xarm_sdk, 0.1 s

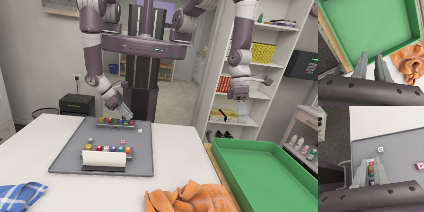R 296 -43 67, 0 67 -74, 100 0 0, 17. L 478 381 184, 37 16 -92, 81 -54 23, 21. Base. Camera 1004 2 433, -91 11 -39, 7 99 13
right.set_servo_cartesian([295.6, -42.8, 67.3, 179.7, -42.4, 90.1])
right.set_gripper_position(153)
left.set_servo_cartesian([477.8, 381.2, 184.4, 166.1, -19.2, 60.9])
left.set_gripper_position(192)
base.move(0.0, 0.0, 0.0)

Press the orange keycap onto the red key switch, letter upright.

right.set_servo_cartesian([294.0, -33.0, 64.1, 179.6, -42.5, 90.0])
right.set_gripper_position(0)
left.set_servo_cartesian([477.8, 381.3, 184.3, 166.1, -19.2, 60.9])
base.move(0.1, -0.1, 0.0)
